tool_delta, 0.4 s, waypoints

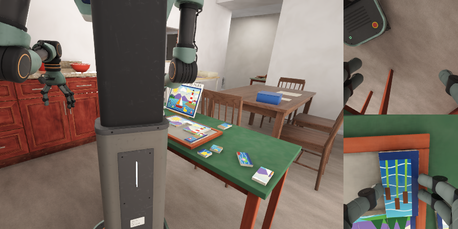R -74 381 1033, -6 100 7, -69 -9 72, 44, tips 0 -31 146, 12 30 147, -12 30 147. L -507 237 788, 0 100 0, -99 0 13, 103, tips 0 61 145, 12 -59 147, -12 -59 147. Base. Camera 422, 2 32 95, 100 -5 0

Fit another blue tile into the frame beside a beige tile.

R498497503500500500485t500509498i500493499m500493499 L500500500500500500501t500500500i500500500m500500500
